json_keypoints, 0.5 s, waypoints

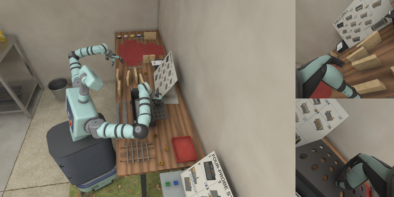R 574 -224 1034, 1 0 -100, 94 -35 1, 18, tips 12 17 104, 13 59 105, 5 38 53. L 488 352 1052, 0 0 -100, -100 0 0, 81, tips 13 10 103, 18 -89 104, 3 -90 105. Base. Camera 83 -995 2026, 33 62 -72, 88 -47 0
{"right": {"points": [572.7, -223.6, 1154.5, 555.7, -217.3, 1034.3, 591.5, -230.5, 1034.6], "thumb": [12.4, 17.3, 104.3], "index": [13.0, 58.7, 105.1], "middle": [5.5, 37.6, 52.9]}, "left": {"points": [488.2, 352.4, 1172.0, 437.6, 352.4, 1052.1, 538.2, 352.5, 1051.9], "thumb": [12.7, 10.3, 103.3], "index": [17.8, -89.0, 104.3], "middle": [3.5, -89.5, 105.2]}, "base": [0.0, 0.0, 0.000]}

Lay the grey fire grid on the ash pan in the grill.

{"right": {"points": [504.5, -141.6, 1124.5, 493.0, -137.4, 1004.5, 515.3, -145.7, 1004.5], "thumb": [17.6, 59.7, 83.3], "index": [20.2, 18.8, 82.2], "middle": [5.5, 37.7, 52.8]}, "left": {"points": [487.9, 353.1, 1172.5, 437.3, 353.1, 1052.6, 537.9, 353.3, 1052.4]}, "base": [0.1, -0.5, 0.001]}
